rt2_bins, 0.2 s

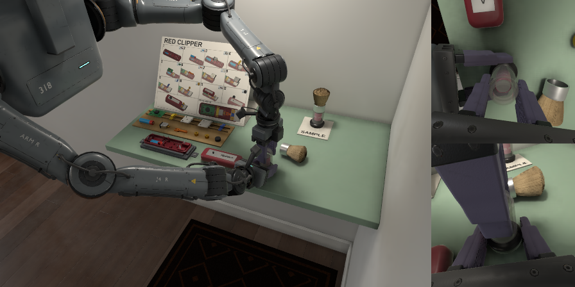R 562 226 20, 17 90 -41, 98 -19 -1, 52. L 564 229 64, 0 0 -100, 27 96 0, 40. Camera 802 -512 732, -39 68 -62, 90 44 -8

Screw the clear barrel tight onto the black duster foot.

0 128 128 128 128 128 128 140 128 128 128 128 128 51 156
